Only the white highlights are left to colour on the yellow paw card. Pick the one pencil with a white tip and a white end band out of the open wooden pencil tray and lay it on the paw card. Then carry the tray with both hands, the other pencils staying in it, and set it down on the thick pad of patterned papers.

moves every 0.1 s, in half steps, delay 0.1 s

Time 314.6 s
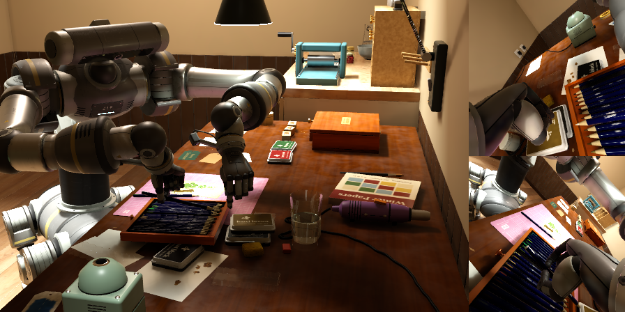C517 R460621544504600501520499598000t515530590i516546591m505538554r492535549l482535544e380586528 L498618532497600492473507596000t518463568i515460604m505463562r492466556l481468550e524571631

R513512607501506494500 L516504536511494502500
R513516605499506494500 L509508531509496503500
R513520603499506494500 L504510528509496503500
R513518603499506494500e524512508 L503510528506496501500
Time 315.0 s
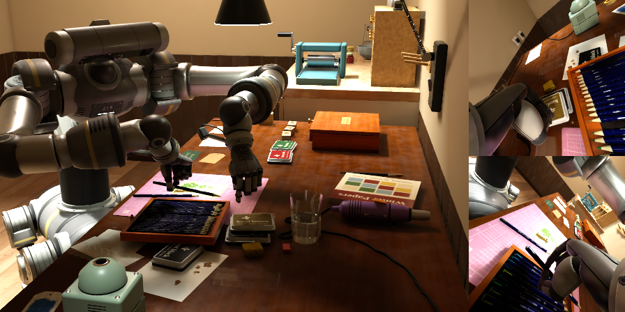C517 R463623567509600499525498597000t515530590i516546591m505538554r492535549l482535544e381590529 L502619541494600501468497595000t518463568i515460604m505463562r492466556l481468550e525569637

R513518605499506494500e532508511 L501510528504498501500
R514518601499506494500e536508512 L500510526504498501500
R511518593499506494500 L500508524504498501500
R509516580499506494500 L501506520504498501500
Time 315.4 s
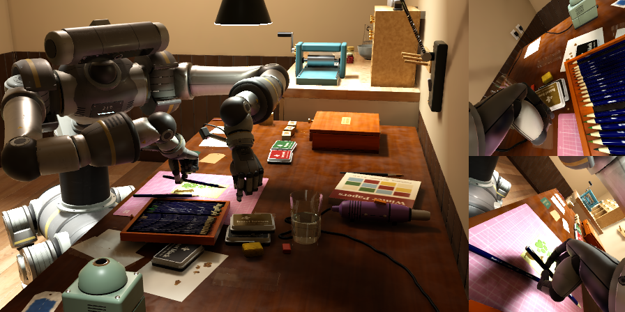C517 R466627590513599498530498595000t515530590i516546591m505538554r492535549l482535544e388592532 L502621547493600505466493594000t518463568i515460604m505463562r492466556l481468550e526570641

R507510558 L502506514504498501500
R505506534 L499504508
R502502514
hold
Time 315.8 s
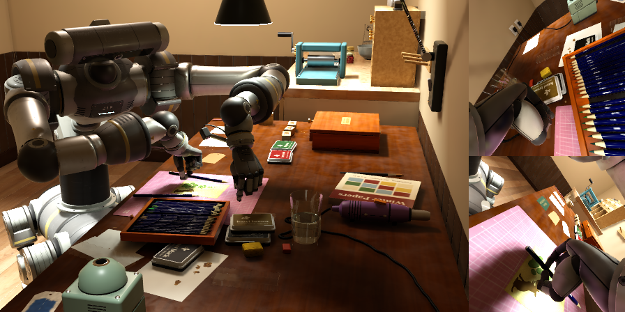C517 R468630603515599497533498595000t515530590i516546591m505538554r492535549l482535544e395594534 L502622550492599507465491593000t518463568i515460604m505463562r492466556l481468550e527570643

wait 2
L500500500
R500500500
Lt500500503i499495501
Lt499503519i498482504
Lt497520534i497465503
